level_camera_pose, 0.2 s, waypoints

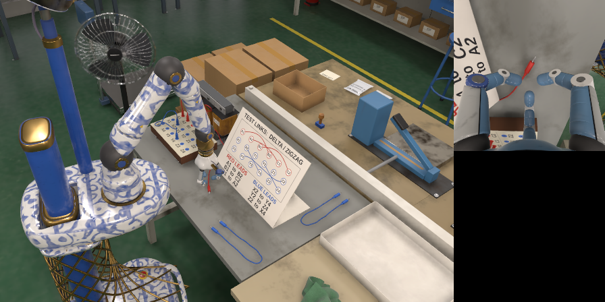R -66 1301 1330, 3 100 1, -100 3 -6, 28, tips 0 -22 132, 19 11 133, -19 11 133. Base. Camera 1359, 1 65 76, 100 -1 0
R483825582503600501400503494028t500500500i500500500m500500500 B500500500

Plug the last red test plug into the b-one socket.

R484831580501600499400501491029t500499501i500501500
